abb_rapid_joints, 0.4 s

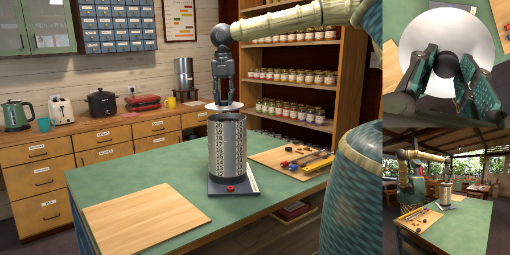R joints 147 22 47 91 -38 -81 89, 717 -71 331, 0 0 -100, -71 -71 0, 37. Torso joints 537. Camera -139 583 529, 83 -49 -27, -52 -85 -6
MoveAbsJ [147.4,21.5,47.0,90.9,-37.8,-81.2,88.9], vmax, fine, tool0;
g_MoveTo 37.2;
Set_torso [537.2];

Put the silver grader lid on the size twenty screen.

MoveAbsJ [146.3,20.1,47.2,92.4,-37.8,-78.3,90.7], vmax, fine, tool0;
g_MoveTo 25.2;
